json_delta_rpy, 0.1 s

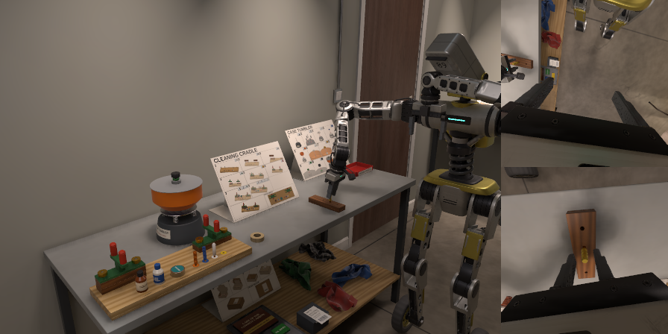R 384 -400 66, 3 -21 -98, 99 16 0, 33. L 276 -37 391, 0 0 -100, 0 100 0, 110. Base. Camera 1789 658 773, -62 -72 -31, -75 66 -3

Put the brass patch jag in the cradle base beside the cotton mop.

{"right": {"position": {"x": 0.2, "y": 0.2, "z": -1.1}}}
